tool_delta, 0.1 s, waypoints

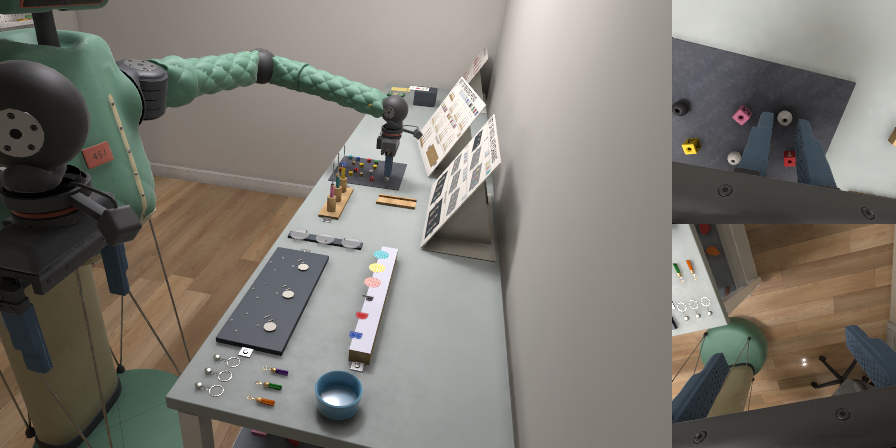R -244 335 387, 0 100 0, -23 0 -97, 110. L 203 627 1514, 0 100 0, -24 0 -97, 21. Base. Camera 1526, 2 48 87, 100 -4 0

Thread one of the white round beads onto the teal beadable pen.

R500500500500500500500 L500501522501500501500 B500500500
